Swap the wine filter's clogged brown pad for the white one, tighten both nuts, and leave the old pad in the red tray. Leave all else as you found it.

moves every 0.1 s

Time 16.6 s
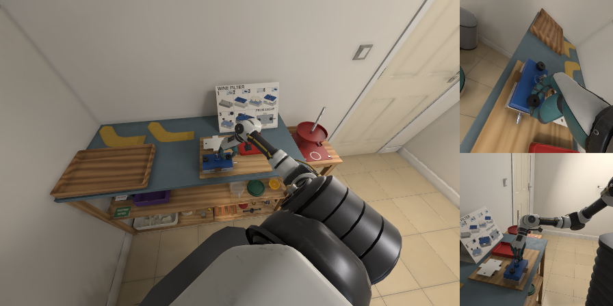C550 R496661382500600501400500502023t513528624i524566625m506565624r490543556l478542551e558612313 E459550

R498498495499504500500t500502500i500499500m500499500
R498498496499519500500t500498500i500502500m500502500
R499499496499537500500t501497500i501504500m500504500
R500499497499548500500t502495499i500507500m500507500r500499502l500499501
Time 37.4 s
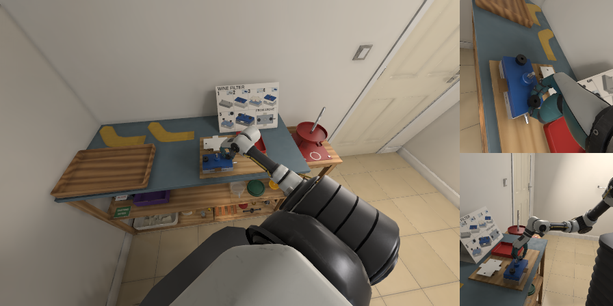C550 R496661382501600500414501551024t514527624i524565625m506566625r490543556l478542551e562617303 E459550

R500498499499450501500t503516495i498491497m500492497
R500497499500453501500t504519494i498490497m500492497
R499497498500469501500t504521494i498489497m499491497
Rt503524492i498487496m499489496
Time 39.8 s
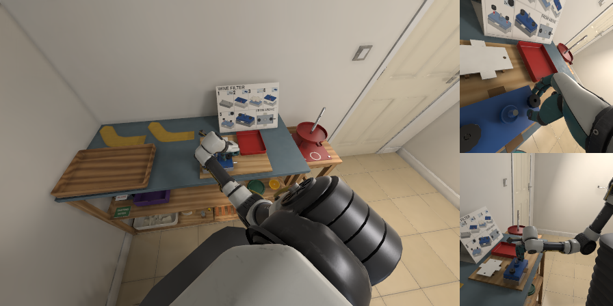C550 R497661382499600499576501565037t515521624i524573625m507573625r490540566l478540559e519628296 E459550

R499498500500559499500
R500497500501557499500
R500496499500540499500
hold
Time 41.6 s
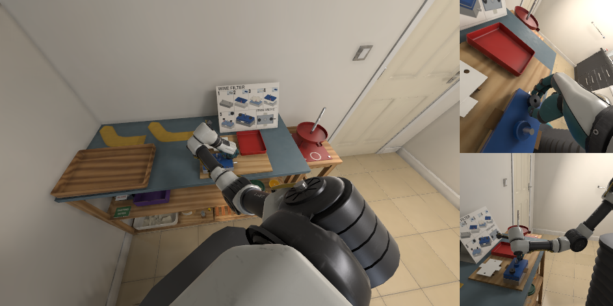C550 R497661382500600500598500520024t515528624i523567625m506567624r490540562l479540556e508621305 E459550

R501498498500443500500t502522493i499487496m500490497r500500497l500500498
R501498499500441500500t502524492i498486496m500489497r500501497l500501498
R500499499501441500500i498486496l500501498
R500499499501441500500r500501498l500501498
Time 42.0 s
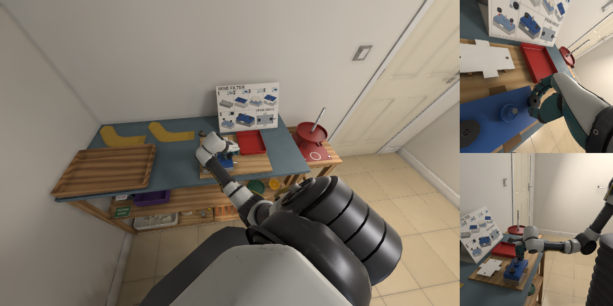C550 R497661383500600499558501581024t515527624i524566625m506566625r490541558l479541553e522629294 E459550

R500499499501441500500l500501498
R500499499500440500500
R499498499500440500500t502524492i498487496m500491496r499501499
R499499499500441500500
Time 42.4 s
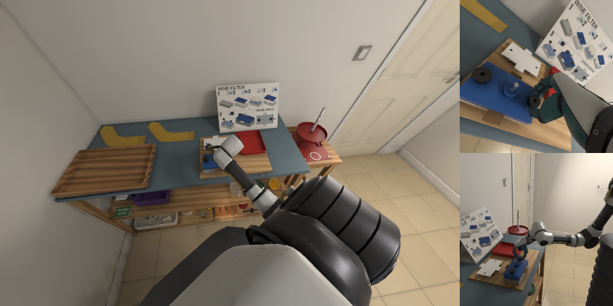C550 R497661383501600500486500599024t515527624i524566625m506566625r490541557l478542551e544628293 E459550

R499499499500442501500t502522493i498488497m500491497r500501499
R499498498500443501500
R499498498499446501500
R499499499499448501500
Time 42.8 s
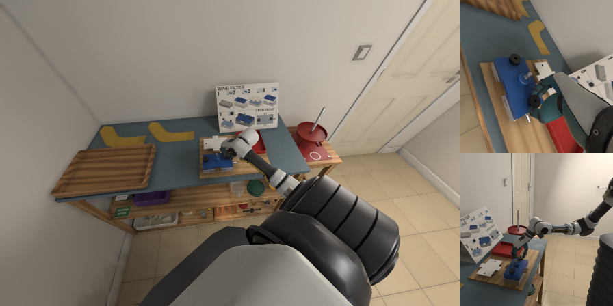C550 R497661382501600501423500564024t514528624i524566626m506567625r490542556l478542551e561618302 E459550

R499499499499449501500t503520494m500491497r499501500
R499498499500450501500t503519494i498489497m500492497
R499498498500462501500i498490497
R499498498500480501500t503517495m500493497
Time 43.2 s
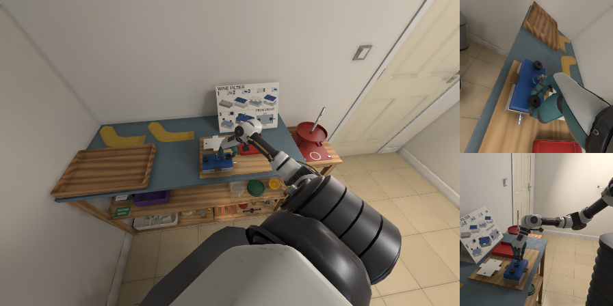C550 R497661382500600501400500507024t514527624i523566626m506567625r490543556l478542551e560612313 E459550

Rt503514497i499493498m500495499
R499498498500499500500t503517495i499491497m500494498
Rt503521494i499490497m500492498
Rt503522493i499489497m500491497
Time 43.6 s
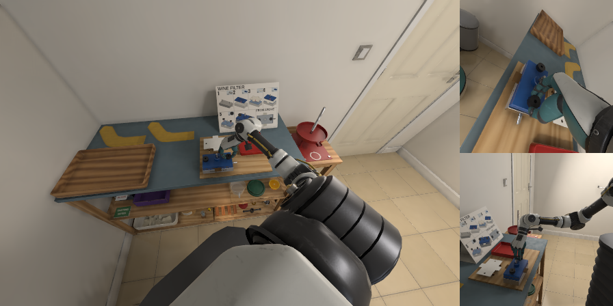C550 R497660382500600500400500501024t514527624i524566625m506566625r490543556l478542551e559611314 E459550

Rt502515496i499493498m500494498
R499498498500501499500t501503500i499499500m500499500
R499499498500507499500t500498500i500502500m500502500
R499499498500523499500t500496500i500504500m500504500
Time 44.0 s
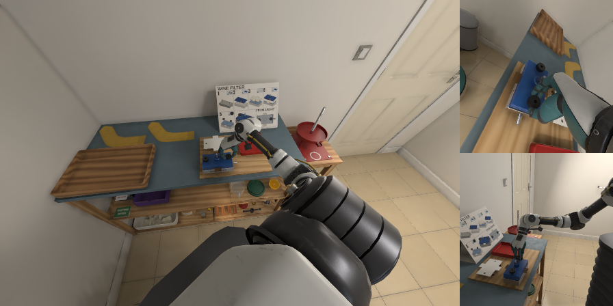C550 R497660382500600500400500504027t513525625i524566625m506567625r490543556l478542551e559612314 E459550

R500499499500540500500t501495500i500506500m500506500r500500501l500500501
R500498499500549500500m500505500r500498503l500499504
R500498499501551501500t501498500m500502500r500499503l500499503
R499498499501552500500r500498506l501498505
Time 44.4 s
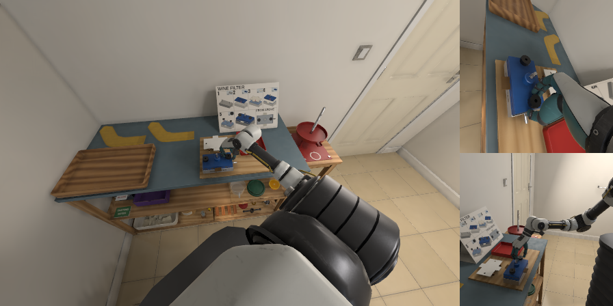C550 R497661382500600499418501557037t514521624i524572626m506573625r490542559l478541554e562616305 E459550

R498498500501554500500r500499505l501500503
R498498500501556500500r500499505l500500503
R498498500501557499500r500500502l500500502
R499498500501559499500r500500502
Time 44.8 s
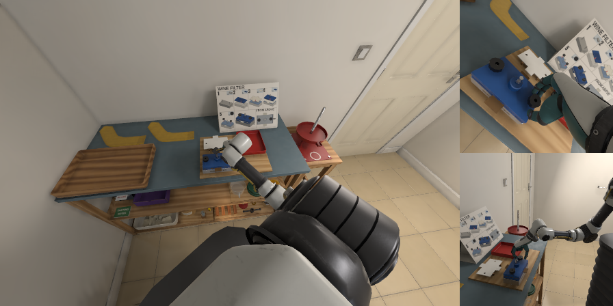C550 R497661382499600499474501597037t515521624i524572626m506573625r490540565l478540558e548627294 E459550

R499498500501559499500
R499498500501560499500l501500501
R499498500500559499500
R499497500500559499500l501499501
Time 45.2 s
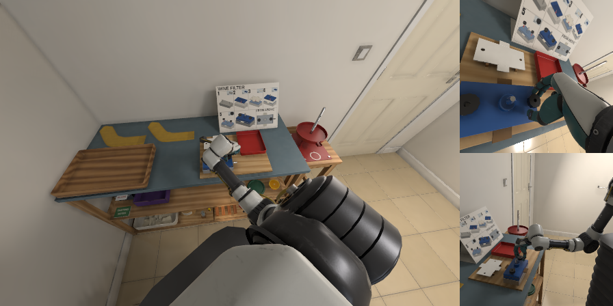C550 R497661382499600500548501588037t515521624i524572626m506573625r490540566l479540559e526630293 E459550

R499497500500559498500
R499497499500559498500
R499497499500558499500
R499497499501547499500
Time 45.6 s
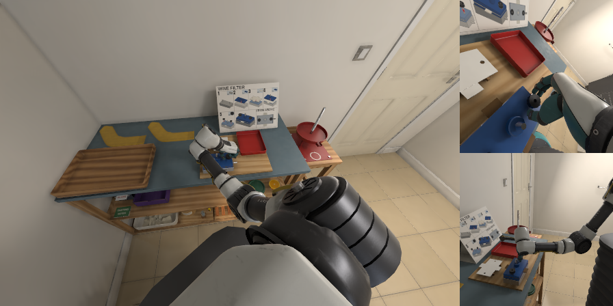C550 R497661382499600500596501529037t515521624i524572626m506573625r490540566l479539560e510622303 E459550

R500496499500527499500
hold
hold
R500498499
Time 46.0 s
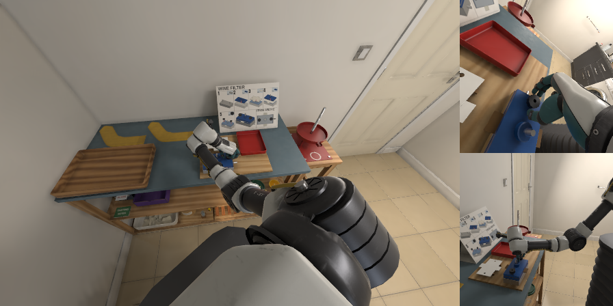C550 R497661382500600500600500506037t515521624i524572626m506573625r490540566l479539560e506618308 E459550

Rt500505500i500495500m500495500
hold
Rt500505500i500494500m500495500
Rt500504500i500496500m500496500
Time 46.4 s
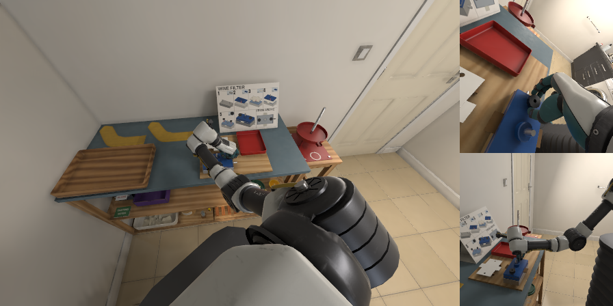C550 R497661382500600500600500506028t515525625i524568626m506568625r490540566l479539560e506618308 E459550

Rt501505499i500497499m500498499
Rt502515496i499493498m500494498r500500497l500500498
Rt502524492i498489496m500490496
Rt502524492i498488496m500490496r500500497l501500497
R500498499501497500500t502525492i498486496m500488496r500500497l501501497
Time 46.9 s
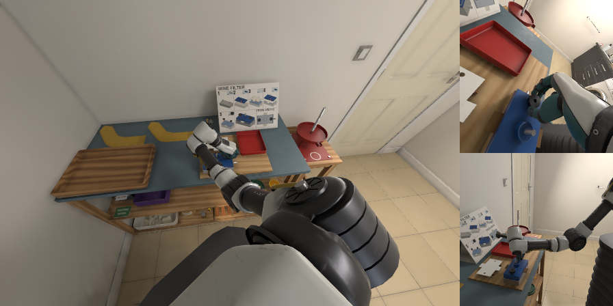C550 R497661382500600500600500506024t515527624i524567625m506566625r490540563l479539557e506618308 E459550

R500498499501479500500
R500498499500459500500r500500497l500500498
R500498499500445500500t503524492r500500497l500500498
R500498499500442500500t503523493i499488497m499489496l500500498
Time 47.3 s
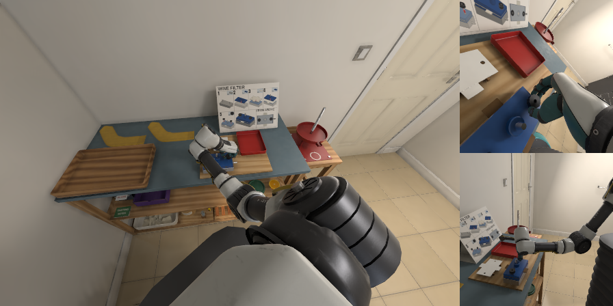C550 R497661382500600500588500547024t514527624i524566625m507566625r490540560l479539554e513625300 E459550

R500498499501441500500t503522493i499489497m499490496r500501497l500501498
R500498499501441500500t503521494m500491497l500501498
R500498499501442500500t502519494i498490497m500492497
R499498499500442500500t502518495i498491497r500501499l500501499
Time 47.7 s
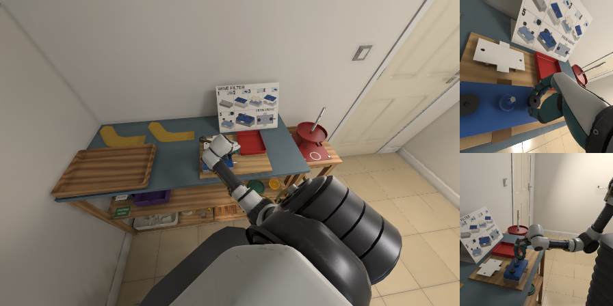C550 R497661383500600500531500595024t515527624i524566625m506566625r490541557l478541552e530630292 E459550

R499499499500441500500t502517495m500493497
R499498499500442500500r500502499
R499498499500442500500t502518495m500492497
R499498499499444500500t502523493i498488497m500490496
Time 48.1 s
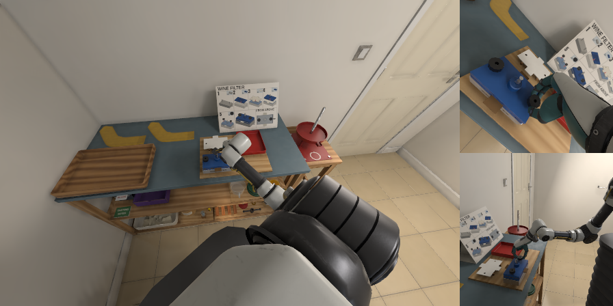C550 R497661382501600501456500590024t515527624i524566625m506566625r490543556l478541551e552625296 E459550

R499498499499446501500t503524492i498487496m500489496
R499498499499448501500
R499498499499449501500
R499498499500449500500
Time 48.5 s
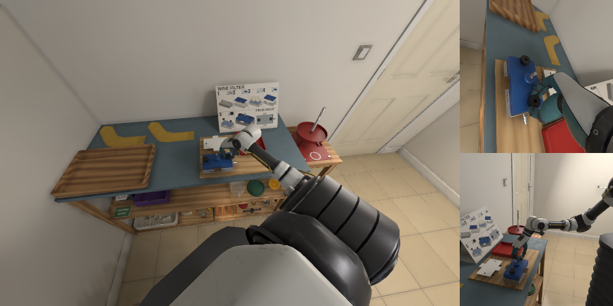C550 R496661382501600500409501541024t514527624i524566625m506566625r490543556l478541551e562614307 E459550

R499498498500456501500t503523493i498488497
R499498498500472501500
R499498498t503522493i499489497m499490496
Rt503520494i499490497m500492497
